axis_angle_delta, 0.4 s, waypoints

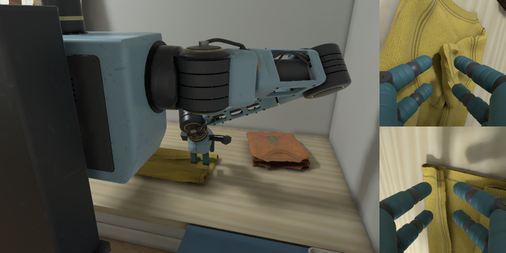R 399 -156 52, 61 0 -79, -79 -1 -61, 22, tips 19 -19 131, 19 19 131, -19 20 131, -19 -20 131. L 354 120 55, 43 47 -77, 77 26 58, 23, tips 19 19 131, 19 -19 131, -19 -19 131, -19 19 131. Base. Camera -358 -349 465, 88 28 -38, 30 -95 -2

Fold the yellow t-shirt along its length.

right position: 0.0 0.0 0.0; gripper: 2.2; thumb: 0.0 0.0 0.0; index: 0.0 0.0 0.0; middle: 0.0 0.1 0.0; ring: 0.0 0.0 0.0
left position: 1.4 -0.1 1.2; rotation: -0.88 0.42 0.23 17.9; gripper: 5.0; thumb: 0.0 1.4 0.0; index: 0.0 -1.4 0.0; middle: 0.0 -1.4 0.0; ring: 0.0 1.4 0.0
base: 0.0 0.0 0.0
